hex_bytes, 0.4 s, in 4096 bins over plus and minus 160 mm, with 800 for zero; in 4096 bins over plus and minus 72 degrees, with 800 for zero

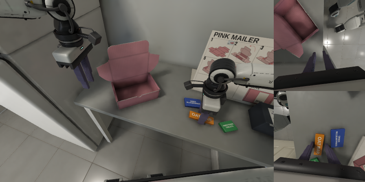R 298 476 241, 17 98 -7, 39 0 92, 50. L -198 330 320, -5 100 -2, -18 -2 -98, 30. Base. Head -6 50. Camera 491, 0 77 64, 100 0 0

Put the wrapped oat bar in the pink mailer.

800800800800800800FF3800800800800800800C3D800800800800800
